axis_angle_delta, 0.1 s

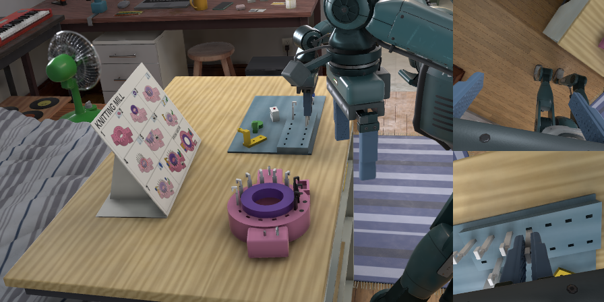R 277 -487 81, 3 -1 -100, 34 94 0, 8. L 387 331 388, 0 0 -100, 0 -100 0, 110. Base. Camera 608 1077 800, -5 -89 -46, -99 11 -10

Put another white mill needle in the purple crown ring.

right position: 1.2 2.1 2.8; rotation: 0.03 0.01 -1.00 8.1; gripper: 0.5
base: 0.0 0.0 0.0
